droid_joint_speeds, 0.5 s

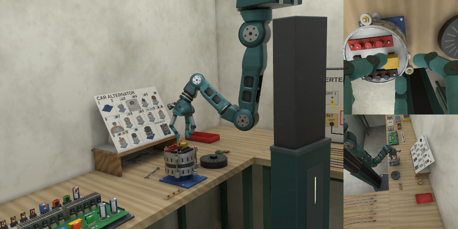R joints -21 1 132 26 -100 150, 353 158 192, 1 0 -100, -44 -90 -1, 39, tips 0 -31 152, 25 15 152, -20 12 151. Torso joints 823. Base. Camera -777 1104 552, 78 -60 -18, -62 -78 -6

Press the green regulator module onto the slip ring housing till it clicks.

[0.93, 0.01, -0.38, 0.46, -0.15, -0.89, 0.69, 0.000, 0.000, 0.000, 0.000, 0.000, 0.000, 0.000, 0.000, 0.000, 0.000, 0.000, 0.000, 0.000]
